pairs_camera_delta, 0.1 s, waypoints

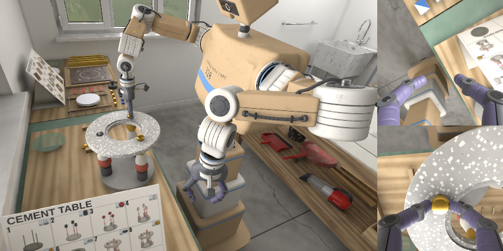R -261 -50 1006, -9 81 59, 31 58 -75, 23, tips 0 -20 145, 0 19 146. L 42 205 632, -9 80 59, -100 -9 -3, 42, tips 0 29 146, 0 -29 146. Base. Camera 1634, 8 -81 -59

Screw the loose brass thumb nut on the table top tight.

R: position x=+0 y=-1 z=+0 rotation rx=-2.5 ry=+24.4 rz=+17.7 grip=-15 thumb thumb_x=+0 thumb_y=+24 thumb_z=-11 index index_x=+0 index_y=-36 index_z=-20 | L: position x=+0 y=-1 z=+1 rotation rx=+0.3 ry=+0.2 rz=-0.2 grip=+1 thumb thumb_x=+0 thumb_y=+0 thumb_z=+0 index index_x=+0 index_y=+0 index_z=+0 | base forward=+0 left=+0 turn_left=+0.0
